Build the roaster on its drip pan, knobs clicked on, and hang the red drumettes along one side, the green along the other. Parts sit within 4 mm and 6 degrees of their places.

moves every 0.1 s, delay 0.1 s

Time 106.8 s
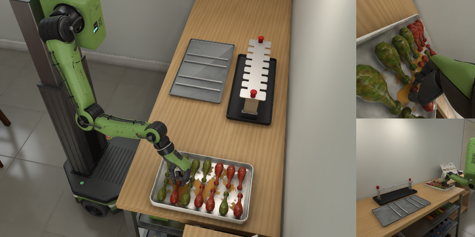C549 R493799432489589456597500477007t515530624i516561626m507543571r490540563e407761483

R500492499499500500500
R500484498
R500480497498500500500
R499478495497500501500m500500499r500501499
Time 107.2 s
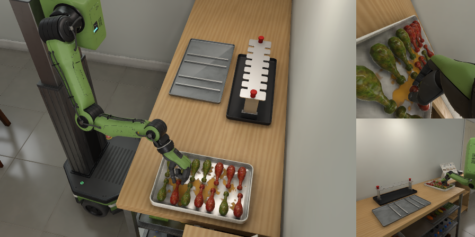C549 R493793431489588454597500476007t515530625i516561626m507543569r490540561e407761482

R498478492497500501500
R498480489497501501500
R498483487497501501500
R497486488496500501500
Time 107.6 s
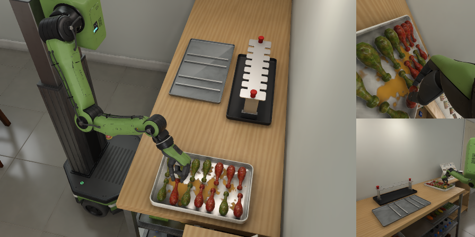C549 R492785427487586450597500476007t515530625i516561626m507544569r490541560e407758478

R498492493
hold
hold
hold
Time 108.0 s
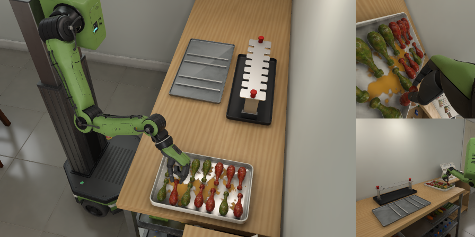C549 R492783425487585448597500476007t515530625i516561626m507544569r490541560e407758477

Rt502509498i501492498m500500499
R500498500t502513496i502488496m500500497r500501498
R500489500t502513496i502487496
R502478501500501500500t501514496i502487496m500500497r500501497
R510468509502502498500m500501497
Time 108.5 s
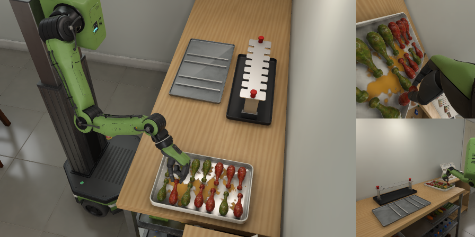C549 R492780425487584448597500476005t516532624i516560626m507544566r490542559e408757476

R518465520506503497500r500501498
R529469532511504495500
R537476541515503494500
R539481545516503494500
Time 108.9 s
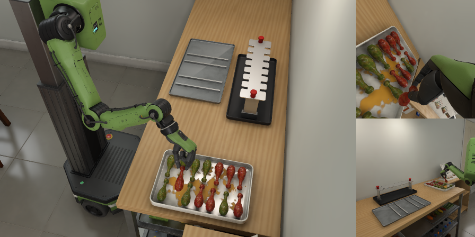C549 R499768433489589456596498472006t515532624i516560626m507545563r490543556e418754479

R539481546515502494500
R537481548515501494500
R536482550514500495500t502515496i502485495m500500499
R534482551514499496500t502513496i502487495
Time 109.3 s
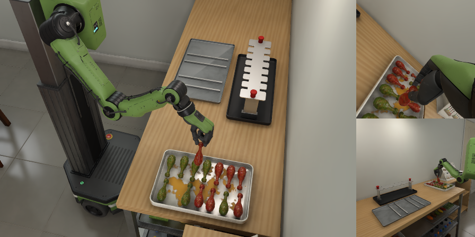C549 R517759456497598481595497468006t515532624i516560626m507545563r490543556e437748491

R533483552513499496500t502514496i502485495
R531483553513499497500t501513496i501487495
R529483554512498497500
R525484552511498497500t501515495i502486495
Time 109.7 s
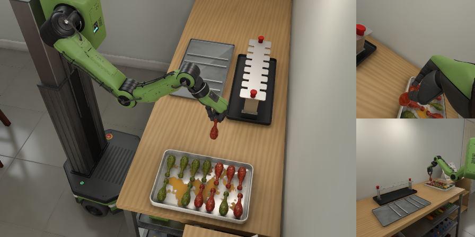C549 R531752479502600500595498469006t516532624i516560625m507545563r490543556e449742503

R521486549510498498500t501513496i502487496
R515488539508498499500
R509491528505498499500
R504496515
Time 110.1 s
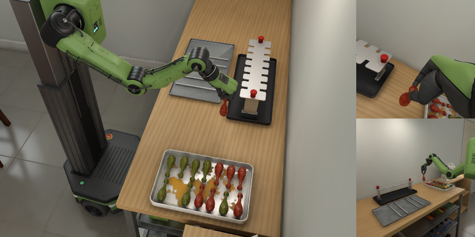C549 R539746498504599513596500472005t515532624i516560626m507545563r490543556e454737511

hold
hold
R500500500500500500500
B500500501
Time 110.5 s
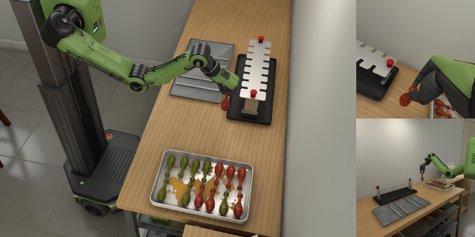C549 R540746500504599515596500473005t515532624i516560626m507545562r490543556e454737512

B500500510
B500500528
R501500501 B500500547
B500500557
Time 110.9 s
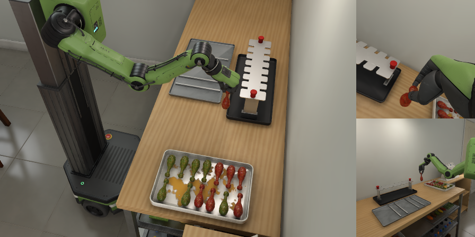C549 R542746505504599515597500476005t515532624i516560626m507545562r490543556e456737514

R501500502 B500500557
B500500548
B500500533
R499499498
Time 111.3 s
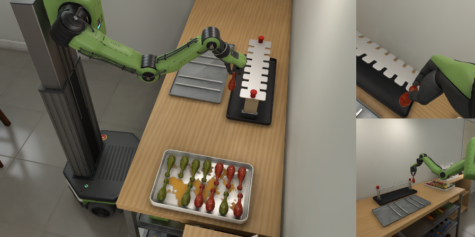C549 R551746535501599515600500494005t515532624i516560626m507545562r490543556e464737529

R499499498
hold
hold
hold
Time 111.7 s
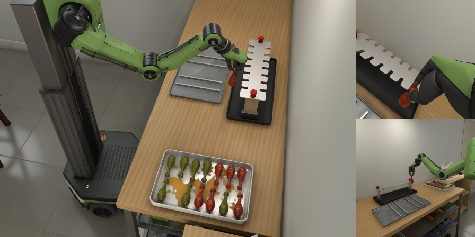C549 R551746536501599515600500494005t515532624i516560626m507545562r490543556e464737529

hold
R500509500
R500519500
R500529500
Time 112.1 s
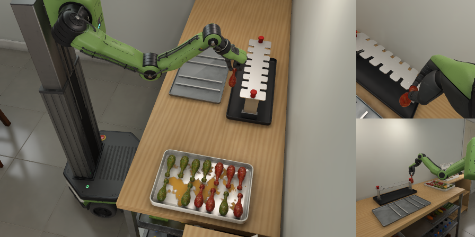C549 R551748536501599515600500494005t515532624i516560626m507545562r490543556e463739529

R500534500
R500532500
R499523500
R499512500
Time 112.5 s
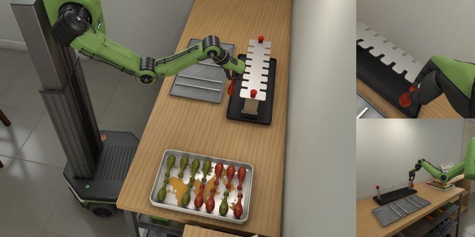C549 R551761536501599515600500494005t515532624i516560626m507545562r490543556e459744529

hold
hold
R510502497500502499500
R520504493501504498500
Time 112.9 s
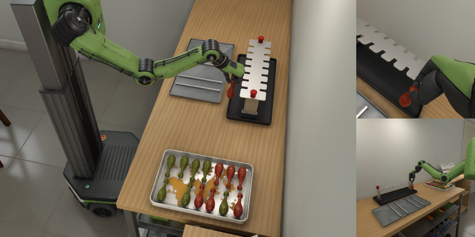C549 R551763536501599515600500494005t515532624i516560626m507545562r490543556e459743529

R525504492501505497500
R524503493501504497500t501516495i503484494
R519503495t501519494i503481493
R513503497500502499500t501515495i502484494
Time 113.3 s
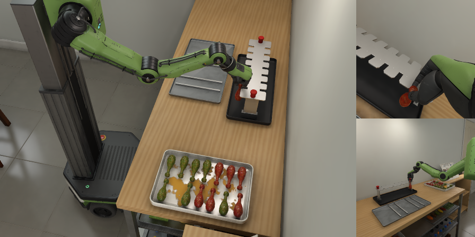C549 R561765533505599516599497488005t515532624i516560626m507545562r490543556e464737526

R507502498t501505499i501495499
Rt501499500i500501500
Rt501498500i500502500
Rt500497500i499503500
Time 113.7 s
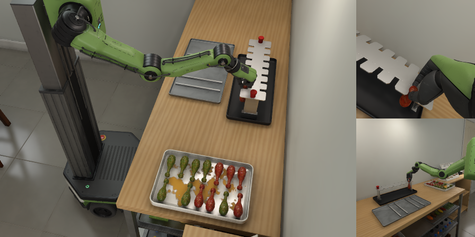C549 R564766533506598516599496487007t515531625i515561626m507545562r490543556e465736526

Rt500496500i499504500
Rt500493500i500509500m500499505r500498504
Rt500495500i500507500m500499504r500497506
Rm500499507r500498507
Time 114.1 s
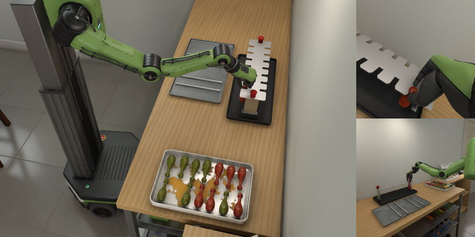C549 R564766533506598516599496487014t515526625i515566626m507544564r490543557e465736526

Rm499500506r500499505
Rm499500506r500500504
Rm500500502
Ri500499499m500500502
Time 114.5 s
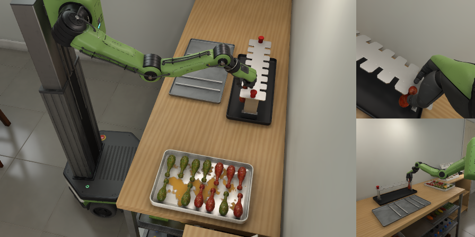C549 R564766533506598516599496487019t515523625i515571626m506543572r490540565e465736526

Rm500500502
hold
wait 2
R500489500
R500479498
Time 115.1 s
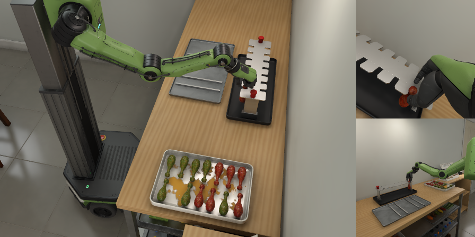C549 R564764533506598516599496487018t515523625i515570625m506543574r490540566e465736526

R498474487498501501500
R494478472496502501500t500501500i500501500
R490490456494504501500t500506499i500496500m500501499
R487504445493505502500t500501500i500499500m500501500
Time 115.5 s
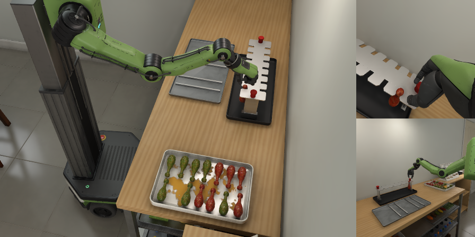C549 R561756521506599511599496484017t515525624i515570625m506543574r490540566e466735521

R484511441491504502500t500507499i500493499m500500499r500500499
R482513442490504502500t500498500i500501500m500500501r500500501
R479515443490504502500r500500501
R477514444490504503500
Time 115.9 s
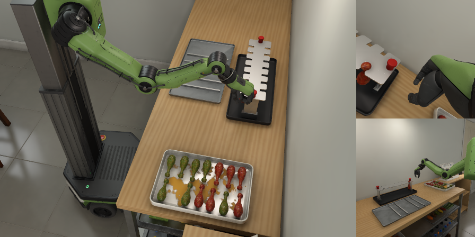C549 R554761496503600497598496478015t515526624i516568625m506543574r490540566e461740508

R475514444490503503500
R474515444489503503500r500500499
R472515446489502503500
R471515447488502503500
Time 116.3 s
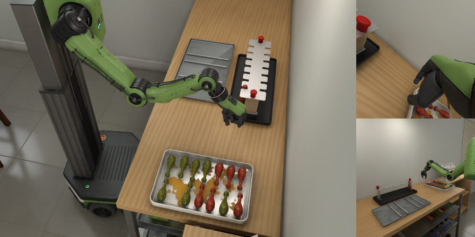C549 R543768472498598481597497474017t515525624i516569625m506544574r490540566e452745496

R470515448488502504500
R469515448488501504500
R468516449488501504500
R467516450488500504500
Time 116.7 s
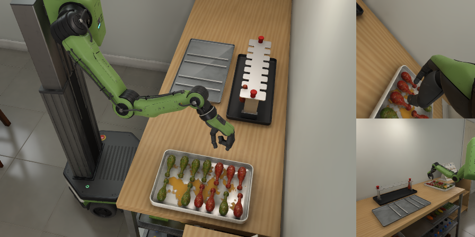C549 R531773452493594466596497473017t515525624i516569625m506544574r490540566e444748488

R467515453488500505500
R470514458489499505500
R476511468491499504500
R483508478494499502500
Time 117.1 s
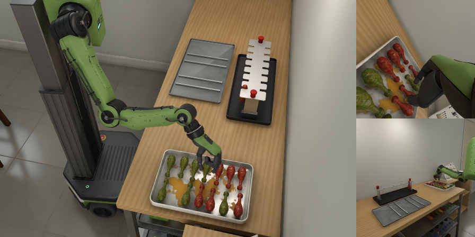C549 R517780431487586450597500474017t515525624i516569625m506544574r490540566e429750476

R491504489497499501500
hold
hold
R500499500500500500500
R500501500
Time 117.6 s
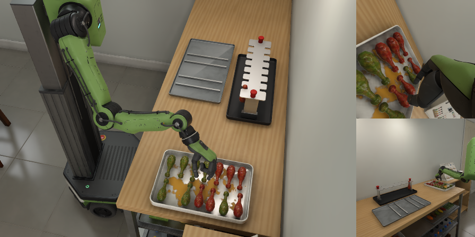C549 R515781428487584448597500475017t515525624i516569625m506544574r490540566e427750474

R500511500501500500500
R501523500503500500500
R501531500503501499500
R500533501503500499500
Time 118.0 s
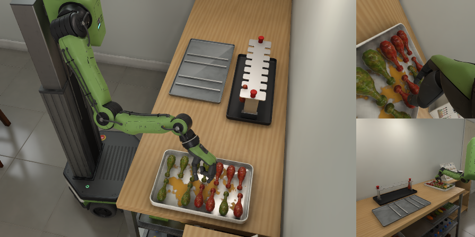C549 R515788428487585450597500475017t515525624i516569625m506544574r490540566e427751475

R499528501
R499520501501499500500
R500510500501500499500
hold
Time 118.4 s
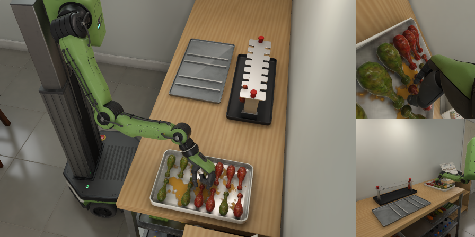C549 R515798428487587452597500475017t515525624i516569625m506544574r490540566e427752477

R500500500500500500500
Rt500503500i500497500
Rt500504500i500496500
hold
Rt500503500i500496500
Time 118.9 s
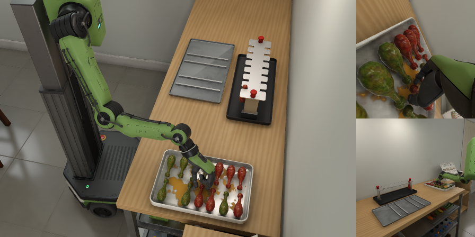C549 R515799428488587452597500475013t515528624i516567625m506544574r490540566e427753478

Rt500503500i500496500
Rt500503500i500496500
Rt500503500i500496500
Rt499500500i500499500
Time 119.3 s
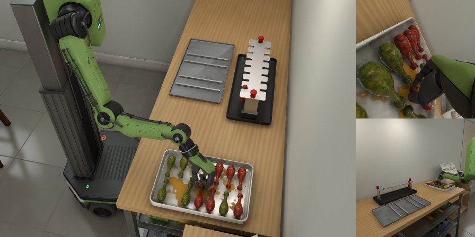C549 R515799428488587452597500475008t515530624i516563625m506544574r490540566e427753478

Rt500503499i500496499m500500498r500500498
Rm500500497r500500497
R500499500t500505499i500495499m500500497r500500497
R500492500499500500500m500500497r500500497
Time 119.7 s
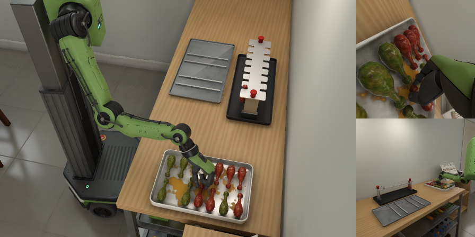C549 R515798428488587452597500475007t515531624i515562625m506544572r490540563e427753478

R500484499m500500497r500501498
R499480497498500501500
R499478495497500501500
R498478492497500501500
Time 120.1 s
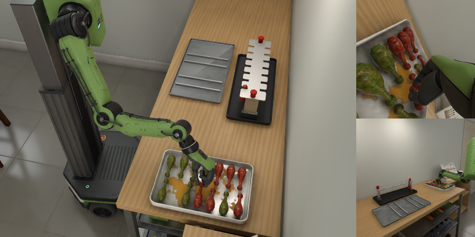C549 R515792427487586450597500475007t515531624i515561626m506544569r490541561e427752476

R498480489496500501500
R497483488496500501500
R497486489497500501500
R498491492
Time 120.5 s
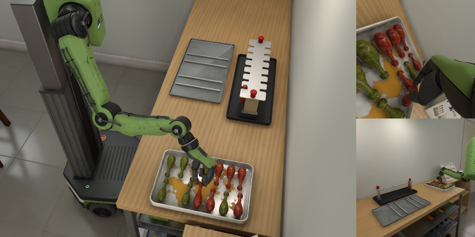C549 R513783422486582445597500475007t515531624i515561626m506544569r490541561e427749473

hold
R500500500500500500500
hold
hold
hold
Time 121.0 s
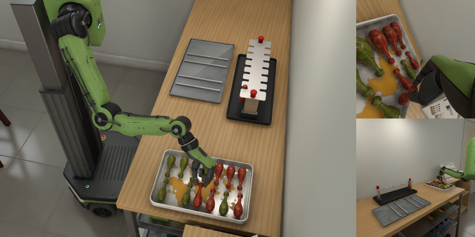C549 R513783421486582445597500475007t515531624i515561626m506544569r490541561e427749472

Rt501508498i501493498m500500499r500500499
R500498500t501513496i502488496m500500497r500501498
R500488500499501500500r500501497
R501476502t501513496i502488496m500500497
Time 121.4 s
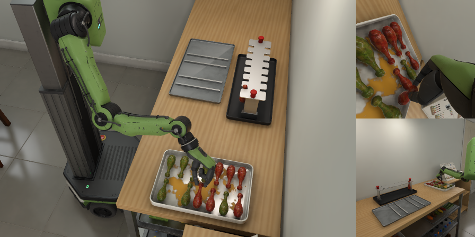C549 R513781421485582445597500474005t515532624i516561625m506544567r490542559e427748472

R508468514501501500500m500500497r500501497
R515465528504500500500
R523468543508499499500
R528475552510498499500m500501499
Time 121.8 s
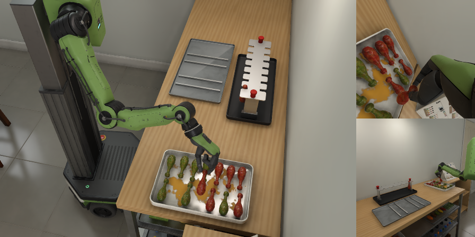C549 R518769429486584448597500474005t515532624i516561625m507544564r490543556e431747473

R529479556511496499500
R528479557511496498500
R526480558511495498500
R525481559511495498500
